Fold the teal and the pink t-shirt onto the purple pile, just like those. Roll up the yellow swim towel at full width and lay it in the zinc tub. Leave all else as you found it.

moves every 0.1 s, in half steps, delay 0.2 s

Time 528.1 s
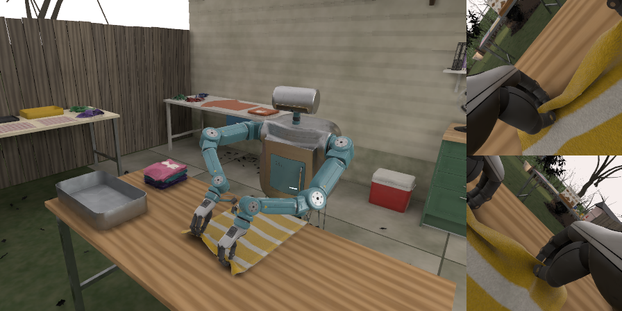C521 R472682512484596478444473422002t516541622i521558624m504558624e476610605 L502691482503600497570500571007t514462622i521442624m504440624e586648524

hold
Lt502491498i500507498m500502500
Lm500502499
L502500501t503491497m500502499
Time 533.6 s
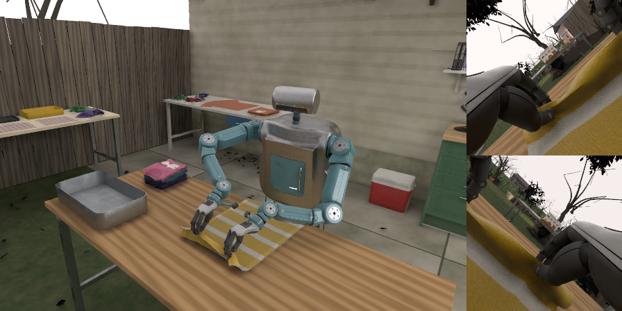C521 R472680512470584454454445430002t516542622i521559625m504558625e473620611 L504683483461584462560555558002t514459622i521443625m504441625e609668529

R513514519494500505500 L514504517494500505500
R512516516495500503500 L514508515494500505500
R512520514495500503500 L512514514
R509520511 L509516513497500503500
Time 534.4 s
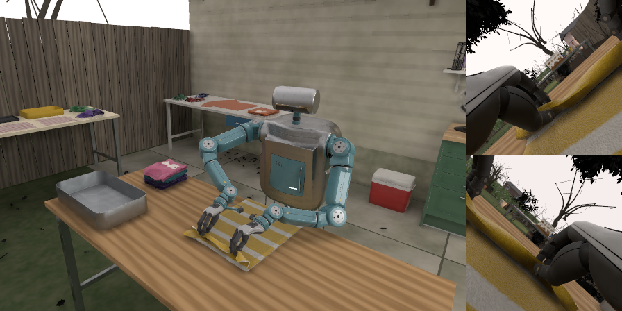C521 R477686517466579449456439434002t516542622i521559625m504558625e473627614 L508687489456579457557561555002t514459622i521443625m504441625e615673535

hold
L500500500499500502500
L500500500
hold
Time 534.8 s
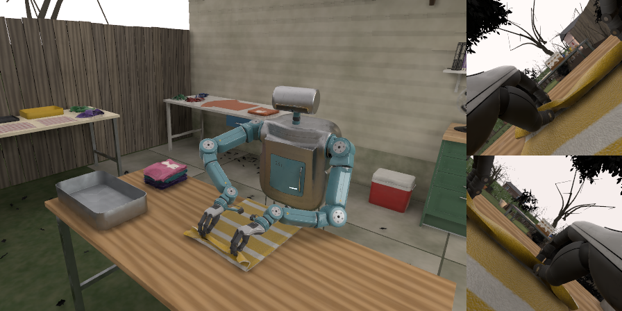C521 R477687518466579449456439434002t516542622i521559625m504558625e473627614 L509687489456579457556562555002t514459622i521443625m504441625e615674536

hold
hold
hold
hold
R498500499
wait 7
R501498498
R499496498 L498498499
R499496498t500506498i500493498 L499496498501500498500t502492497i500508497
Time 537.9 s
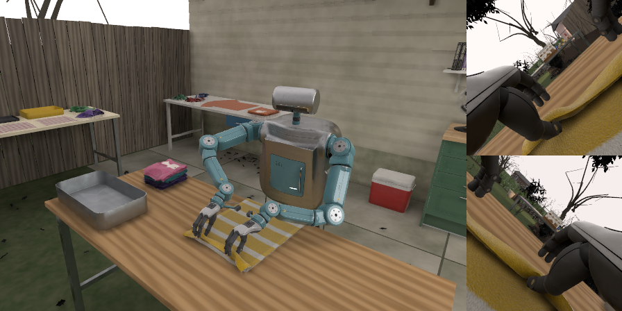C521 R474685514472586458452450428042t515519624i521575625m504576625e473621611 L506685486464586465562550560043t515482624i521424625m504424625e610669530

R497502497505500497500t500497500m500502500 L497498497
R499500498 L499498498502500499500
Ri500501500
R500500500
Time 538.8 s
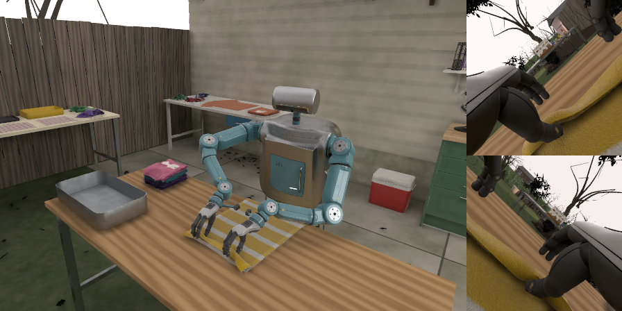C521 R474685513474589461451453426049t515515624i521579625m504578625e474620610 L505685486467589468563546562049t515485624i521421625m504421625e608667529

R500506500513500491500 L500504500510500486500
R500506500518500489500 L500504500513500485500
R501508498519500487500 L500508500515500486500m500499500
R501506498518500489500e509474484 L499506498517500484500
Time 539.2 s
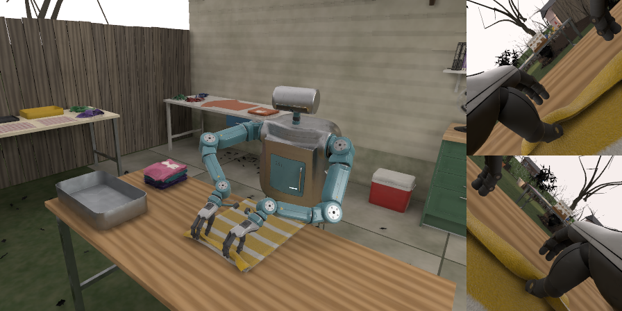C521 R474687513480593470448464422049t515515624i521579625m504578625e474617608 L506686486475593475567536565049t515485624i521421625m504421625e605664526

R500508500518500489500 L499506498517500484500
R499506498520500487500 L497506497515500484500
R499508498520500487500 L496508499515500484500
R499506498519500487500 L496508499515500484500
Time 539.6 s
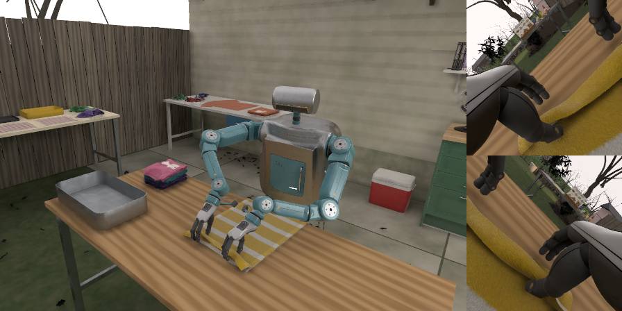C521 R474688514489598484446480418049t515515624i521579625m504578625e476613605 L506688486486598486570520568049t515485624i521421625m504420625e600660524

R499508498518500489500 L499508498513500483500
R499508498515500490500 L497508497511500484500
R499506498514500489500t501500500 L497506497510500486500
R500506500511500493500 L498504499507500490500t500501500
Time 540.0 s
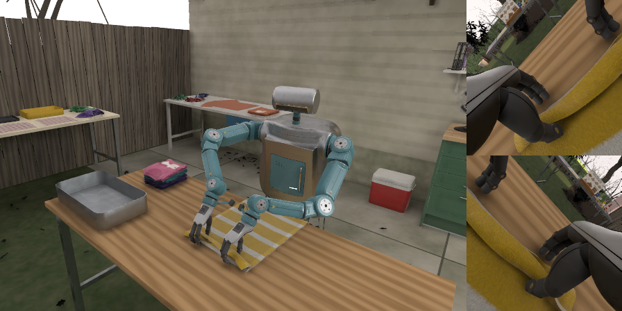C521 R474690513497600496445495417049t515515624i521579625m504578625e479611601 L505690486498600496571505570049t515485624i521421625m504420625e594655524

R501504498507500496500 L500504500504500493500
L500502500503500497500
R500502500501500498500
hold
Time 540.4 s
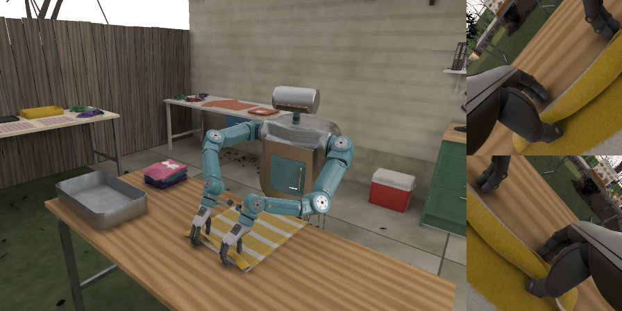C521 R474690513501600502445502417048t515515624i521579625m504578625e481612599 L505690486503600500572498570050t515485624i521421625m504420625e591652523

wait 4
R499502502
hold
hold
hold
Rt500502500i500498500m500499500 Lt500498500i500501500m500501500
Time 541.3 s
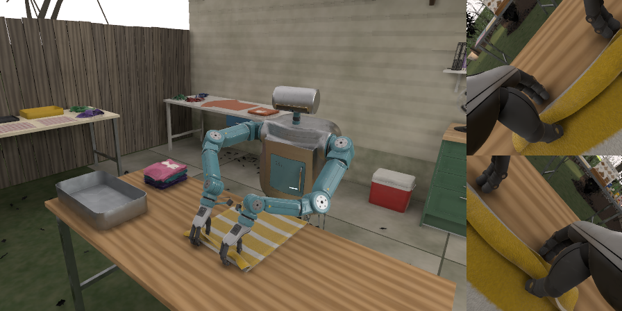C521 R474691514502600502445503417048t516516624i521579625m504578625e480612600 L505690486503600500572497570050t515485624i521421625m504420625e591652523

R501502502t500506499i500496499m500497499 L501502502t501493500i500504500m500502500
Rt499500500i500499500m500499500 L503502503t500497500i500503500m500504500
R501502504t500504500i500497500m500498500e501492498 L503500503t500496500m500501500
R503502505t500501500i500499500 L503500503t500499500i500501500m500501500
R505502506t500504500i500495500m500495500 L505502506t500496500i500504500m500505500
R503502505t500503500i500496500m500495500 L505502506m500505500
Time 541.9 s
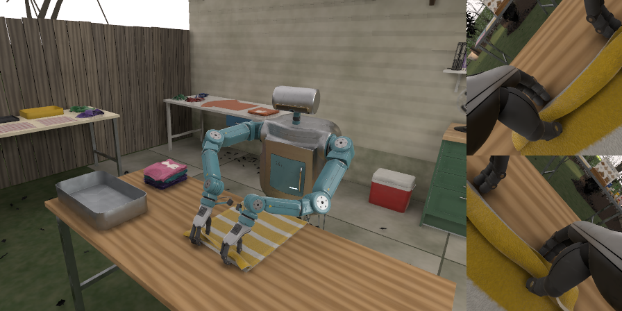C521 R475691514502600502445503417042t516519624i521575625m504576625e480611600 L506690486503600500572497570043t515481624i521424625m504423625e592653523

R503500505499500502500t500503500i500496500m500495500 L503500503498500499500t500497500i500504500m500505500
R501500504494500505500i500496500m500496500 L504500501494500505500t500499500i500501500m499500500
R503500503489500507500i500499500m500499500 L503498503491500510500t501493499i500504500m500502500
R503498505485500510500t500506499i500495499m500498499 L505498504488500513500t501487497i499508498m500504499
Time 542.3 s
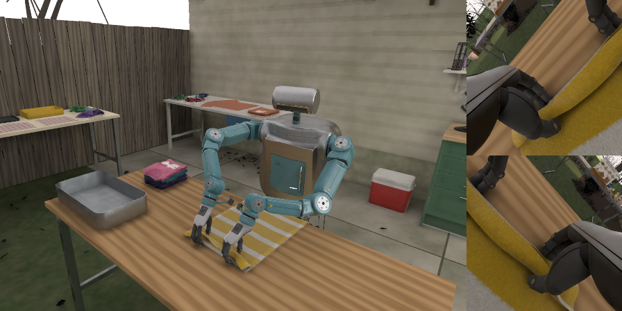C521 R475691515501600501445502417032t516524624i521571625m504571625e479610601 L507690487503600499572498570034t515477624i521429625m504428625e593654524

R503498505482500511500t500512498i499492499m500496499 L503498503487500517500t501485497i499509498m500505499
R503500505482500511500t501512497i499492498 L503498503487500517500t501489497i500508498m500505499
R505498504482500511500t500510498i500494499m500496499 L503496503487500515500t500493498i500505499m500504499
R503498503485500510500t500507499i500495499m500496500 L503496503488500513500t500497500m500504500
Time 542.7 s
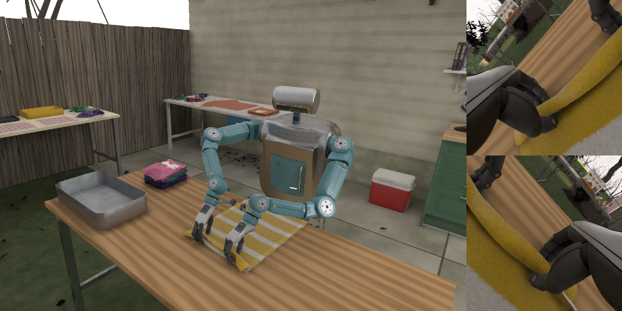C521 R476690516493599491445489417020t516531623i521564624m504567624e477611604 L507690488493599491571512569015t516465622i520437623m504432624e599659525

R503498503485500510500e493510510 L503498503488500513500t500499501
R503498503485500510500i500496499m500497500 L503498503488500513500t500503501i500499501m500500501
R503498503485500510500t500501500i500497500 L503498503490500514500t499508502i500496502m500498501
R501498502487500509500t500498501i500499500m501500500 L504498501490500512500t499512503i501493502m500497501
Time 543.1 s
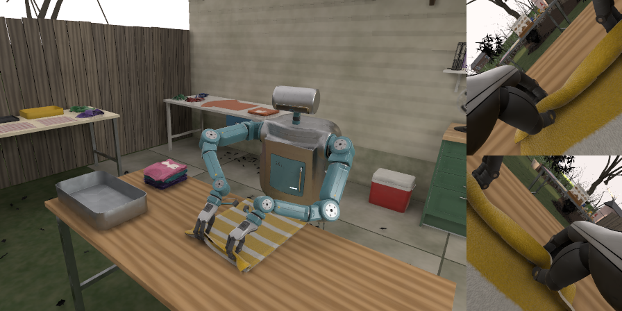C521 R476689516486597479446475419010t516537622i521561624m504563624e475613607 L508689488483597482569525568009t516461622i521440623m504436624e604664526

R501500502489500507500t500494502i500503501m500502501 L504500501491500510500e518510501
R502500501492500506500t499491502i500505501m500504501 L501500502493500508500i500497501m500498500
R502500501495500503500i500505501 L501500502496500505500
R500500500498500501500t500494501 Lt500502500
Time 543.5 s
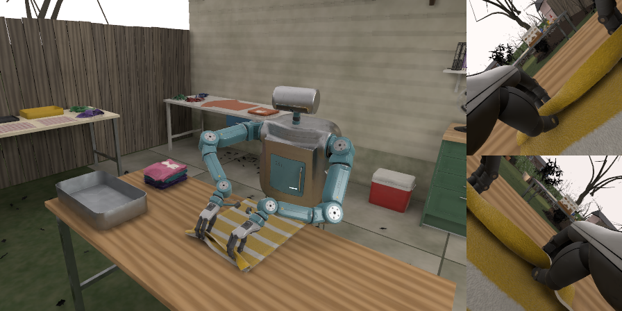C521 R476689517480593470448464422015t516533623i521563625m504564625e474617609 L508688488475593475567536566024t515472624i521433625m504433625e608666527

Rt500495501
Lt500502500
Rt500496501 Lt500502500
Rt500496501
Rt500496500
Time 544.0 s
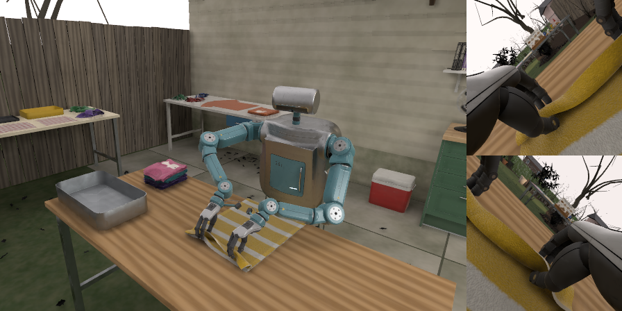C521 R476689517479593469449462423023t515528624i521566625m504566625e474617609 L508688488474593474566537565026t515474624i521433626m504432625e609666527

hold
Rt500495500 Lt500502501
hold
Rt500496501
hold
Rt500499501i500499500m500499500 Lt500503500i500499500m500499500
R499502502t500502500i500497500 L499502498
R501504502498500501500t501507498i500494498m500497499 L497502497502500499500t500505500i500497500m500497500
R501504502495500503500t501511497i500491498m500495499 L495502494504500495500t500506500i500497500m500497500
R501502502495500503500 L493502494506500493500t500506500i500497500
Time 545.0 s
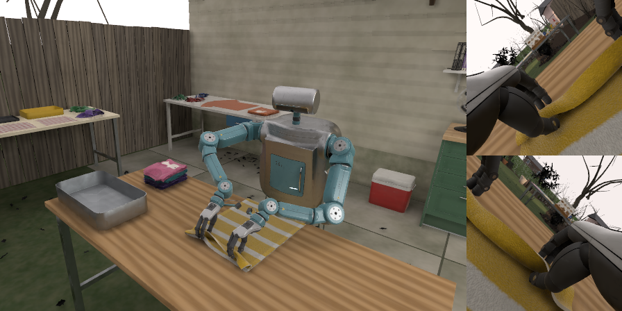C521 R477689517479592468449462423019t515530624i521563625m504565625e474617609 L508688488474593475566536565029t515475624i521432626m504431625e608666527

R501500502495500503500 L493502494509500492500t500508500i500496500m500496500
R501502502t500505499i500496499m500498500 L493502494509500490500m500497500
R501502502498500501500 L493502494509500490500t501508500i500496500m500496500
R501502502t500505499i500495499m500498500 L495502494509500490500t501508500m500497500
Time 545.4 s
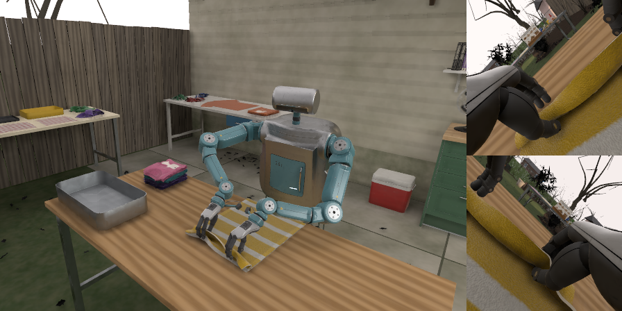C521 R477689517477591466449459424009t516536622i521559624m504561624e473619610 L507688487478595479568530567037t515480624i521428626m504428625e605663526

R501502502t500505499m500498499 L497502495509500490500
R501502502t500505499m500497500 L497502495510500488500t500506500i500498500
R501502502t500506498i499495498m500497499 L495504496510500488500t500504500m500499500
R501502502i499494498 L495504496510500488500
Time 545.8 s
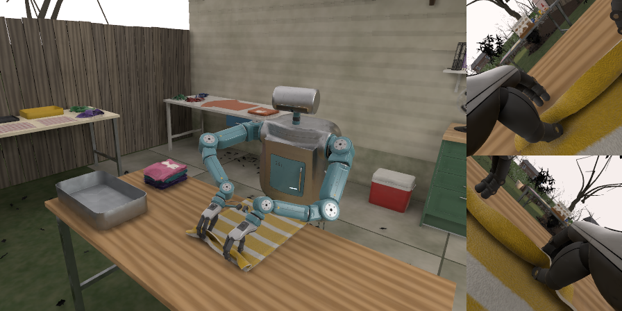C521 R477689518477591465450458425008t516537623i521558625m504560624e473619611 L506689486486598486570520569047t516486624i521425626m504424625e600660524

R501502502m500497499 L497506497512500487500t500501500
R502502501 L497506497512500487500t500500501
R502502501t500506499 L497504497510500486500t500499501
R502502501 L496504499508500488500t500498501
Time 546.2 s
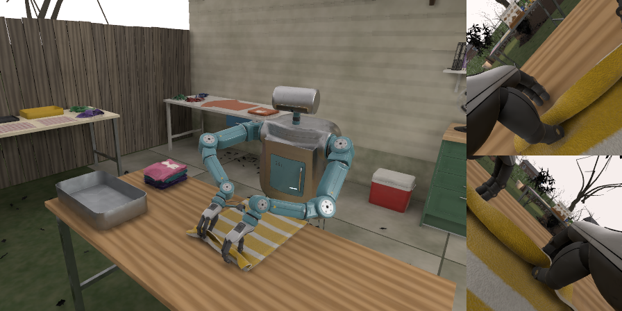C521 R477690518477591465450458425007t516537622i521558624m504559624e473619611 L506690486496600495571506570049t516487624i521423626m504423625e595655523

L498504499505500491500t499498500
Rt500506498 L500502500504500495500t500498500
Ri500493498 L500502500t500497500
R500502500t500506498m500497499
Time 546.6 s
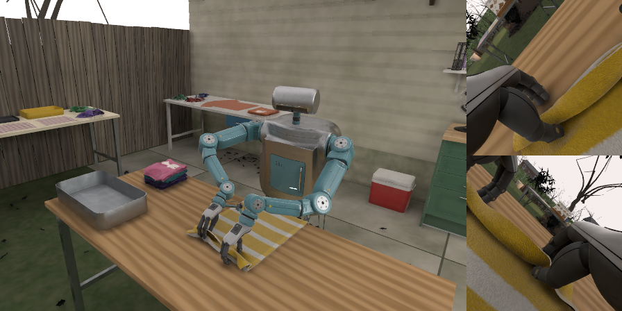C521 R478690519477591465450458425006t516538623i521558625m504559624e473619611 L506690486503600499571498570048t515486625i521423626m504423625e591652523

hold
Lt499498499
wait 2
Lt500499500
R500502500 L499502498
hold
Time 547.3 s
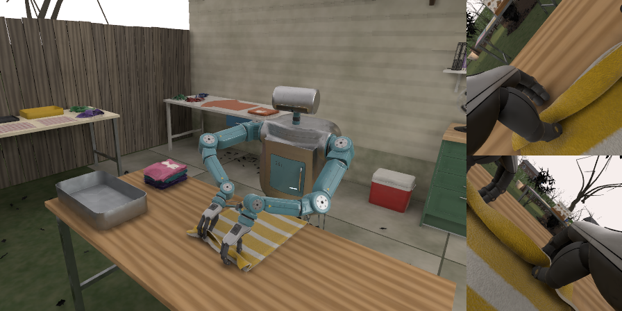C521 R478690519477591465450458425006t516537623i521558625m504559624e473619611 L506690486504600500572497570045t515483624i521423626m504423625e591652523

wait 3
Li500501500
L501502502m500501500
L501502502501500498500t501497500i500504500m500503500
L503502503i500503500m500501500
L503502503502500499500t501494499i500505499m500502499
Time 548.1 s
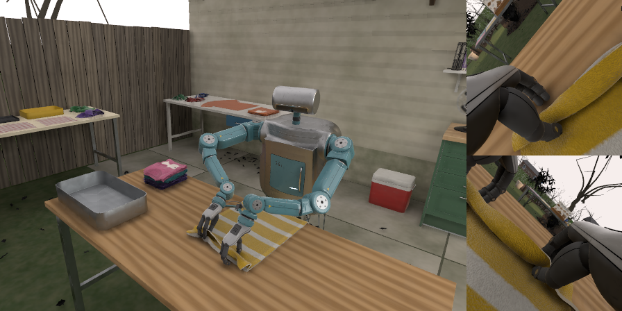C521 R478690519477591465450458425006t516537623i521558625m504559624e473619611 L506691486504600500571497570044t515482624i521424626m504424625e591652523

L505502504502500499500t501489498i500507498m500503499
L505502506t501493499i500505499m500503500
L505502506t500493499i500505499m500503500
L505500504t500494499i500505500m500504500
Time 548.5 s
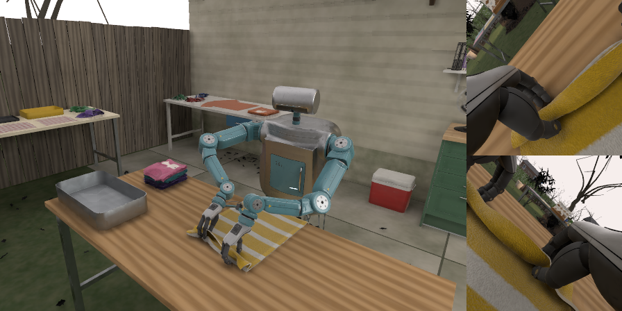C521 R478690519477591465450458425006t516537623i521558625m504559624e473620611 L507691487505600501571496570031t516475623i521431624m504427624e591652523

L503500503t500494500
L503500503t500495500i500504500m500504500
L503500503498500501500t500495499i500504499m500503499
L505500504494500507500t500495499i500505499m500504500
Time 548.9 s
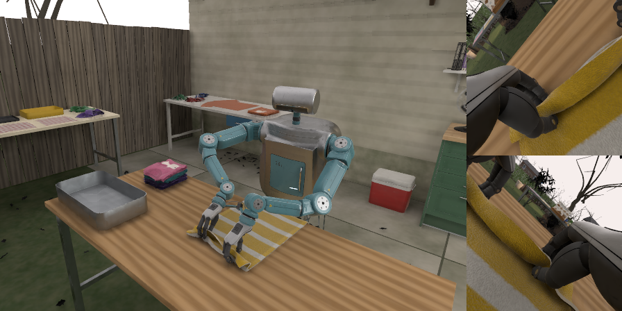C521 R478690519477591465450458425006t516537623i521558625m504559624e473619611 L507691488505600501571495570020t516468623i521436624m504431624e592653523

L505498504490500512500m500504500
L505498504487500517500
L505498504484500518500t501496499i500504499m500503499
L505498504485500516500t501495499
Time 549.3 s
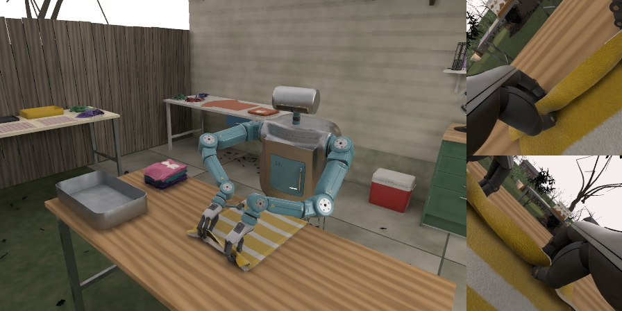C521 R478690519477591465450458425006t516537623i521558625m504559624e473619611 L508690489499600496572503570014t515465622i521438624m504435625e597658524

L503498505487500515500i500505499
L503498503487500515500m500502500e530516503
L503498503487500515500m500503500
L503498503487500515500t501495499
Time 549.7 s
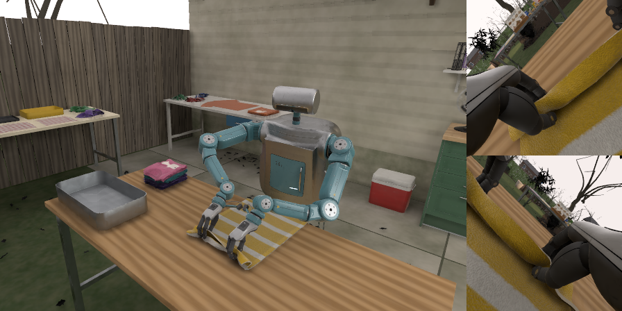C521 R478690519477591465450458425006t516537623i521558625m504559624e473619611 L509690489487598486570519569012t516464622i521439624m504436624e604662525

Rt500507498 L503500503488500513500i499505499
L502500501490500512500
L502500501493500510500t501495499m500503499
L502500501494500507500i500506498
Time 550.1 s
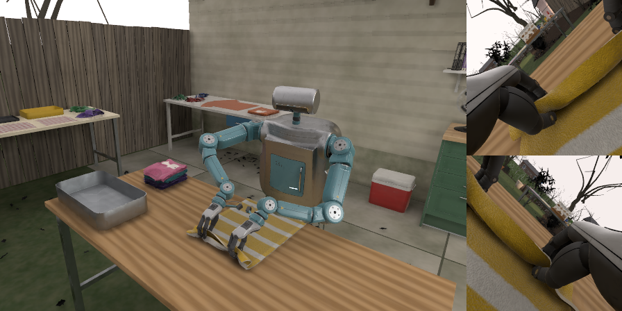C521 R478690519477591465450458425006t516538623i521558625m504559624e473619611 L509689489477595477567533566011t516464622i521439625m504437625e609666527

Rm501497499 L500500500t501494498
hold
hold
hold
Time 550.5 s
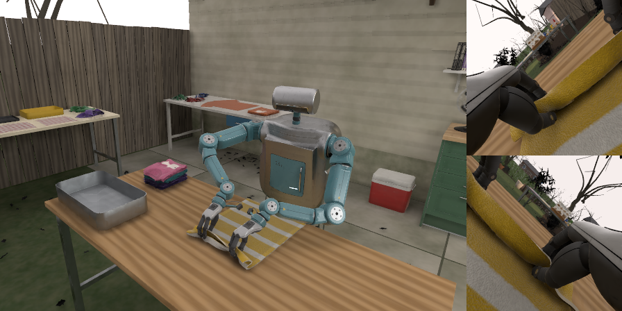C521 R478690519477591465450458425006t516538623i521558625m504559624e473619611 L509689489473593474566538565009t515463622i521440624m504438624e610667527

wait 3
R500502500498500501500 L500500500502500499500t500496499i500504499
R500500500495500503500 L502500501503500497500t500497500
R502498501494500505500e500502500 L501500502506500493500t500500501i500502500m500501500
R502496501492500506500e500504500 L501500502509500492500t500504501i500497500m500498500
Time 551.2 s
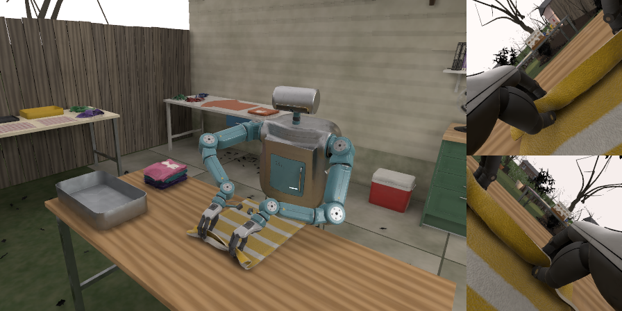C521 R478690519476590463450456425006t516538623i521558625m504559624e473620611 L509689490474593475567536565009t515464623i521440624m504438624e610666527

R502496501489500507500t499504499i500496499m500499500 L501498502509500490500t500509501i500493501m500494501
R499496502489500507500t499498501i500501500m500502501 L504498501509500490500t501506501i500495501m500497501
R500494500489500507500t499491501i500507500m500507501 L504498501509500490500t501509501i500493501m500494501
R500494500489500507500t499494501i500504500m500504500 L504498501509500492500t500505500i500497500m500498500
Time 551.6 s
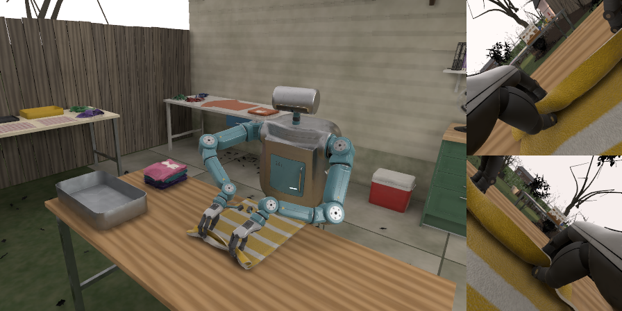C521 R478689519472587459452450428007t516537623i521559625m504559625e473622612 L510689490480596480568529567019t515469624i521436625m504435625e607665526

R502496501490500505500t499490501i500508500m500507500 L501498502508500494500t500508500i500495500m500496500
R501498502492500506500t500496500i500503500m500502500 L502498501506500493500t500502500i500499500m500499500
R500498500493500504500t500495500i500505500m500504500 L502496499504500495500t500503500i500497500m500497500
R500498500493500504500i500502500 L502498499503500497500
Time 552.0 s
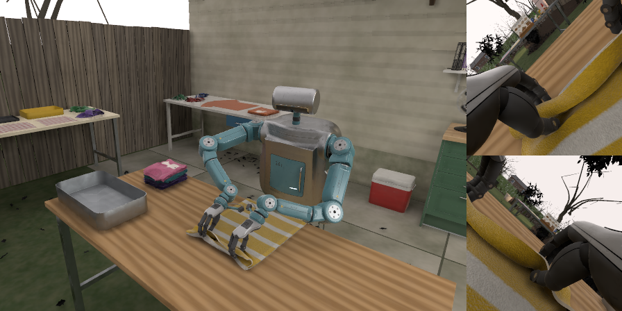C521 R478688519468582453454443432022t515528624i521566625m504566625e473624612 L510689491485598486570521569031t515477624i521430626m504431626e605663525

R498498501494500505500t500496500 L503498497m500498500
R496500505494500505500t500498500 L506496493
R488502513494500505500t500499500e495500509 L512496489
R482502520495500503500 L517496484501500498500t500501500i500499500m500499500
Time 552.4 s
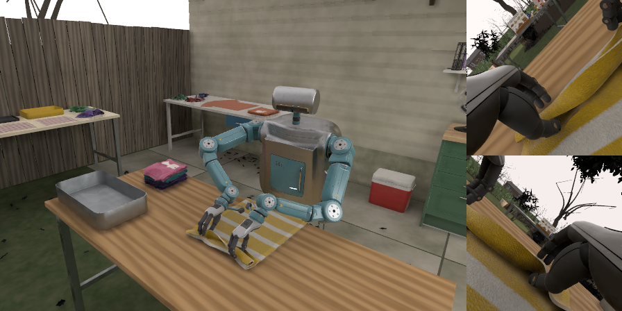C521 R478687519466579449457438434029t515525624i521568625m504568625e473626613 L511688490487598488570518569035t515478624i521428626m504429626e605662524

R479500523495500503500 L520494483
R479500523 L518494482500500500500
R484500518498500501500 L512494487
R490500512t500502500i500499500m500499500 L508492494499500502500t500497500i500503500m500503500
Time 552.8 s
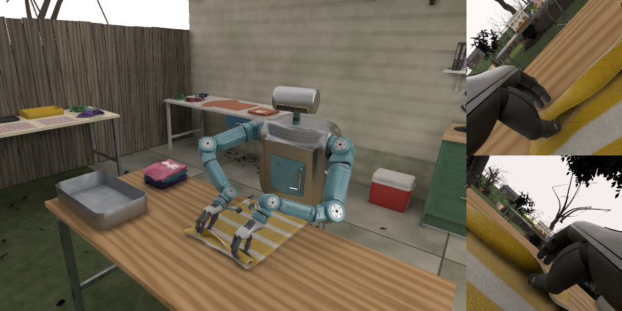C521 R473687523464576446458435437029t515525624i521568625m504568625e471626617 L515687487488598488570517569036t515479624i521428626m504428626e608662522

R495502509t500503500i500498500 L505490497497500503500m500502499
R498502508t500501500m500498500 L504490499497500503500t500498500m500503500
R498502506t500501500m500499500 L504488501494500505500m500501500
R499502504t500505499i500497499m500498499 L503490503494500505500t500496499i500504499m500502499
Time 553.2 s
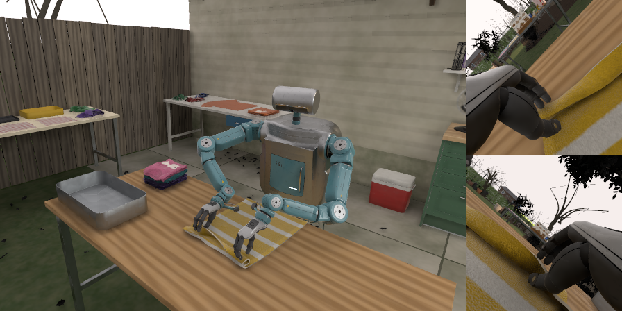C521 R472687525464575445458434437026t516527624i521567625m504568625e470626620 L516685486486598486570519569032t515476624i521430626m504430625e610662522

Rt500499500i500499500m499500500 L503492503496500505500t500499500i500503500m500502500
R501502502t500503500i500498500m500499500 L502494501497500503500i500501500m500501500
Rt500506499i500496499m500498500 Lt500496500i500502500m500501500
R500500500t499500500i500499500m500499500 L499500502t500497500i500501500m500502500
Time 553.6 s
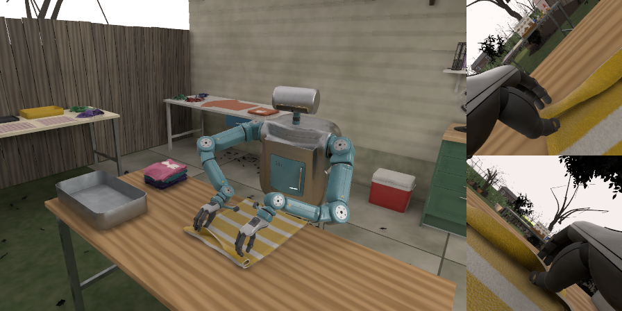C521 R472687526464575445458434437022t516529624i521565625m504566625e470626620 L517683486483597483569524568027t515475624i521433625m504432625e612663522

Rt499500500i500499500 Li500503500
Rt500503500i500497500m500498500 Li500501500
Rt500499500i500501500m500500501 Lt500498500i500502500
Rt500497501i500502501 Lt500500501i500499500
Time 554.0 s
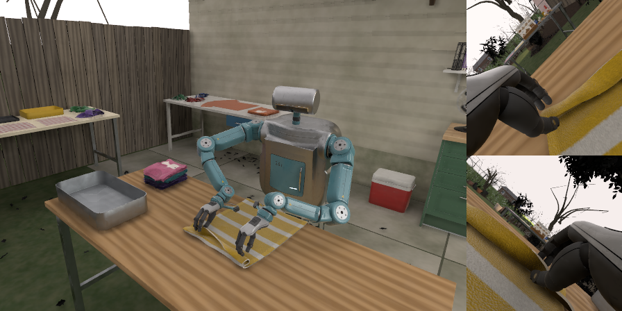C521 R472687526464575445458434437016t515532624i521562625m504564625e470626620 L517683486483597483569524568023t515472624i521435625m504434625e612663522

hold
Lt500501500
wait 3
Lt500501500i500499500m500499500
hold
R502500501t500501500i500499500m500499500 L498500499t500503500i500497500m500497500
hold
Rt500501500i500498500 L498500499t500503500
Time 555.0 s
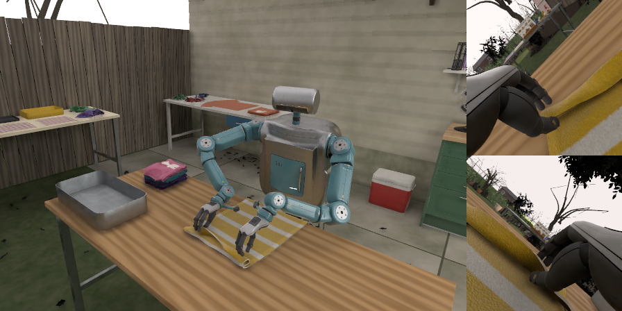C521 R472687526464575445458434437021t515529624i521565626m504565626e470626620 L517683486483597483569524568025t515473624i521433625m504433625e612663522

R501502502t500501500m500499500 L496502499t500504500i500496500m500496500
Rt500502500i500498500m500498500 L494502498501500498500t500503500i500497500m500498500
R501502502t500504499i500496499m500498499 L496502501502500499500t500505500i500495500m500495500
R501502502t500502500i500498500m500497500 L496502501502500499500t500502500i500498500m500498500
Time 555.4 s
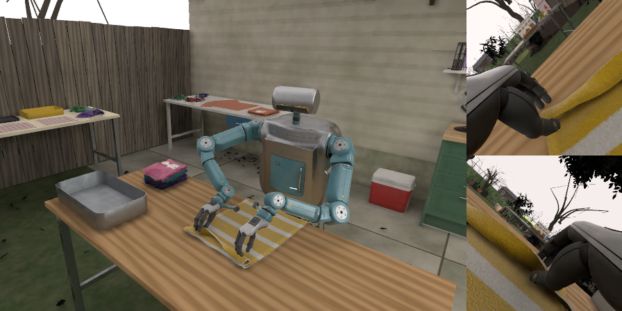C521 R472688526464575445458434437018t515530624i521563626m504564626e470626620 L516683486483597483569524568033t515477624i521430625m504429625e611662522

Rt500503499i500497499m500498499 L496504499t500505500i500495500m500495500
R499502502t500506498i500495498m500497499 L494504498501500498500t500502500i500498500m500498500
R499504502t500499500i500499500m500499500 L494504500503500497500t500506500i500494500m500494500
Rt500502500i500498500m500499500e501496496 L494504500503500497500t500502500i500498500m500498500
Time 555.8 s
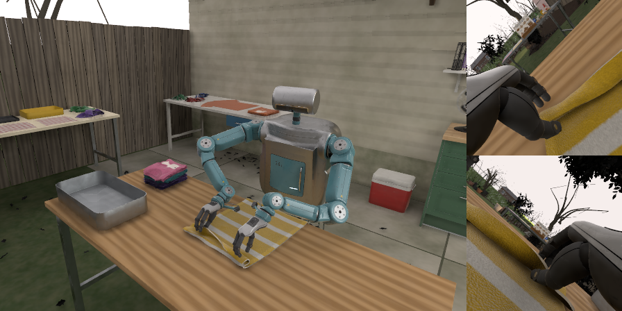C521 R472688527464575445458434437011t515534624i521559625m504561625e470627620 L515684486484597484570523568041t515481624i521425625m504425625e610662522

R502502501t500497501i500502501 L494506500503500497500t500506500i500494500m500494500
R502500501t500499500i499500500 L496506501503500497500t500502500i500498500m500498500
R501502502t500505499i500497499m500498500 L496508501506500495500t500506500i500494500m500494500
R501502502t501511497i500493498m500496499 L494510500506500495500t500502500i500499500m501499500
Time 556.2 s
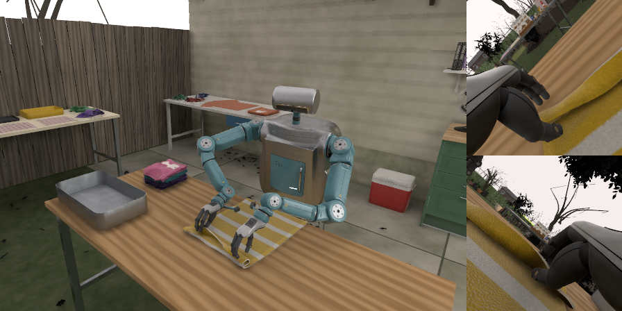C521 R473688527464575445458434437009t515535624i521558625m504560625e470626620 L514685486486598486570519569051t515486624i522420625m504420625e607661522

R501502502t501512496i500492497m500496498 L492514498507500492500t500505500i500495500m501495500
Rt500499502i500499502m500497501 L494518498509500490500t500502500i500498500m500498500
R500502500t499494502i500503501m500497501 L496516499509500492500t500504500i500497500m500497500
R500502500 L496510499506500493500m500498500
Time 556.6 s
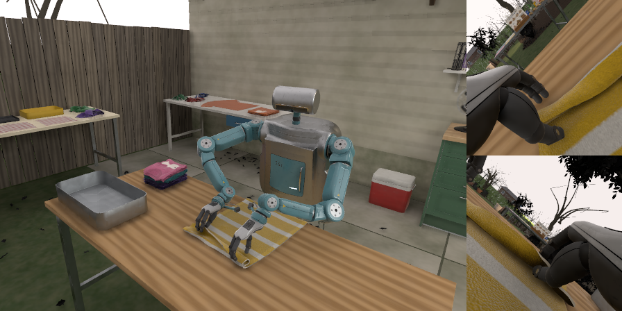C521 R473689527464575445458434437001t516539623i521555624m504556624e470626620 L513687486491599491571513569059t515490624i522416625m504416625e604659522

Rm500495500 L498506499
Rm500495500
Rm500495500
Rt501500500 L500500500t501501500
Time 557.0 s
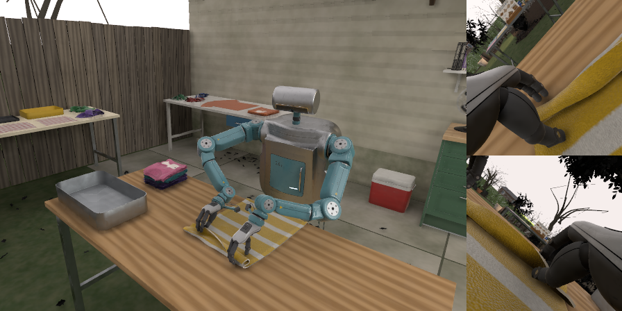C521 R473689527464575445458434437004t515536624i521558625m504552625e470627620 L513690486495600495571507570064t514492624i522414625m504413625e602658522

Rt501506499i500497499m500498499
Rt501512497i499493498m501497498 Lt501500500m500501500
Rt501515495i499491497m501495497 L501500502499500502500
L503500503497500503500t500499500i499501500
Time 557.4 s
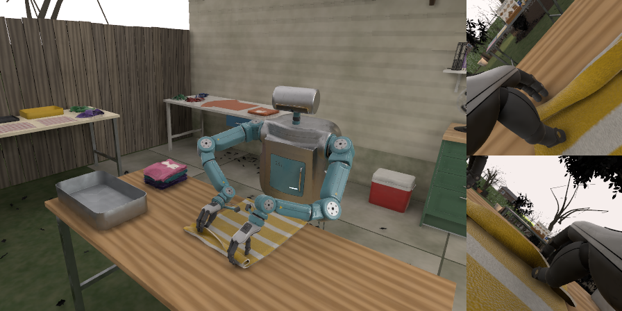C521 R473689528464575445458434437001t515538624i521556624m504551626e470627620 L513689486495600495571507570064t515493624i522414625m504414625e602659522

L505500504496500505500t500494500i499504500m500502500
L505498504494500507500t500498500i500502500m500502500
L507498504494500507500t500498500i500501500m500501500
L507500506494500507500t500494500i500504500m500503500e521508498
